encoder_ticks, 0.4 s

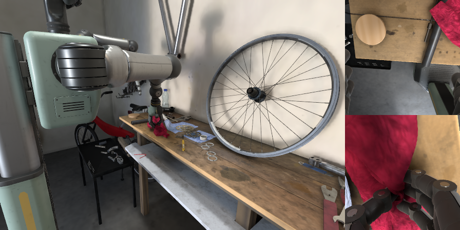R joints 91 -12 -105 66 -63 5 12, 529 195 26, 8 21 -97, -93 37 0, 3, tips 0 -13 146, 23 2 145, 0 8 148, -23 -3 145. L joints 141 53 -144 93 -79 27 -151, 521 451 213, 0 0 -100, 0 -100 0, 126, tips 0 76 145, 23 -74 147, 0 -74 147, -23 -74 147. Torso joints 729. Camera -23 -734 404, 57 77 -27, 80 -59 1
3087,1909,849,2803,1331,2101,2190,3,0,-13,146,23,2,145,0,8,148,-23,-3,145,3650,2648,408,3103,1154,2357,326,126,0,76,145,23,-74,147,0,-74,147,-23,-74,147,729

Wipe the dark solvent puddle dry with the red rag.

3129,1919,885,2828,1294,2121,2206,0,0,20,125,23,-12,137,0,-15,137,-23,-16,138,3651,2648,408,3103,1154,2357,326,126,0,76,145,23,-74,147,0,-74,147,-23,-74,147,729
